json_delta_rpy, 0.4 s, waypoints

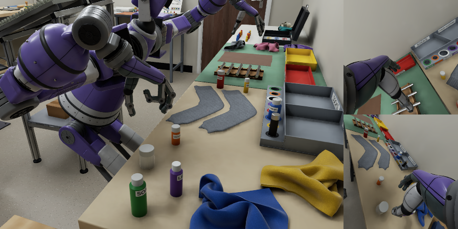R 263 -399 169, 0 0 -100, 84 54 0, 60, tips 15 9 124, 24 84 125, 7 84 125, -10 40 66. L 466 348 226, 0 0 -100, -100 0 0, 96, tips 15 12 123, 21 -106 124, 4 -106 125, -12 -107 122. Base. Camera 473 -967 455, -23 86 -45, 97 26 0

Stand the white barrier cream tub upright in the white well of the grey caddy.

{"right": {"position": {"x": -7.4, "y": 1.9, "z": -118.2}, "rotation": {"roll": -0.1, "pitch": 0.0, "yaw": 0.1}, "grip": 0.60, "thumb": {"thumb_x": 0.0, "thumb_y": 1.0, "thumb_z": 0.0}, "index": {"index_x": 0.0, "index_y": -0.6, "index_z": 0.0}, "middle": {"middle_x": 0.0, "middle_y": -0.4, "middle_z": 0.0}, "ring": {"ring_x": 0.0, "ring_y": 0.1, "ring_z": -0.8}}, "left": {"position": {"x": 0.0, "y": -0.1, "z": 0.1}}, "base": {"forward": -0.1, "left": -0.2, "turn_left": 0.0}}
